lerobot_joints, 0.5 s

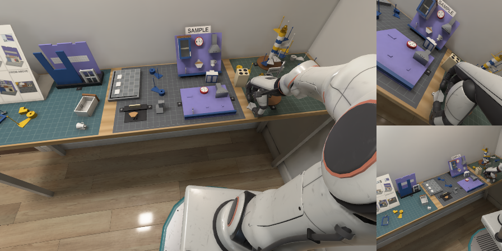R joints 21 -5 130 33 35 -75, 530 -76 9, 0 1 -100, 97 23 0, 26, tips 24 34 155, 24 99 156, 9 62 105, -14 57 94, -30 55 85. Torso joints 327. Base. Camera 12 162 581, 56 5 -83, 9 -100 0
{"j1.pos": 20.5, "j2.pos": -4.7, "j3.pos": 129.6, "j4.pos": 33.4, "j5.pos": 35.1, "j6.pos": -75.3, "grip.pos": 19, "thumb_x.pos": 23.6, "thumb_y.pos": 33.6, "thumb_z.pos": 155.0, "index_x.pos": 23.9, "index_y.pos": 99.3, "index_z.pos": 156.1, "middle_x.pos": 8.5, "middle_y.pos": 61.9, "middle_z.pos": 105.3, "ring_x.pos": -14.0, "ring_y.pos": 56.9, "ring_z.pos": 93.7, "little_x.pos": -30.0, "little_y.pos": 55.0, "little_z.pos": 85.0, "t1.pos": 326.6, "forward.pos": 0.0, "left.pos": 0.0, "turn_left.pos": 0.0}

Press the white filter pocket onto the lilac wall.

{"j1.pos": 20.5, "j2.pos": -4.7, "j3.pos": 129.6, "j4.pos": 33.4, "j5.pos": 35.1, "j6.pos": -75.3, "grip.pos": 13, "thumb_x.pos": 23.7, "thumb_y.pos": 36.9, "thumb_z.pos": 154.3, "index_x.pos": 24.0, "index_y.pos": 94.0, "index_z.pos": 156.4, "middle_x.pos": 8.5, "middle_y.pos": 62.0, "middle_z.pos": 105.3, "ring_x.pos": -14.1, "ring_y.pos": 56.9, "ring_z.pos": 93.8, "little_x.pos": -29.6, "little_y.pos": 55.5, "little_z.pos": 84.6, "t1.pos": 326.6, "forward.pos": 0.0, "left.pos": 0.1, "turn_left.pos": 0.0}
